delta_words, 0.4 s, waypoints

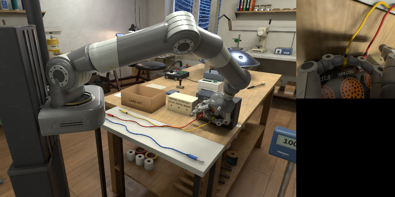R 325 484 935, -19 91 38, -81 -36 47, 6, tips 0 -17 158, 30 95 176, 0 12 160, -30 98 176. Base. Camera 522, 0 36 93, 100 0 0

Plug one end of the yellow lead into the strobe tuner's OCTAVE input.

R left 1 up 16 near 7 tipnear 1 cw 3 open 8t500496500i500500500m500503500r500500500
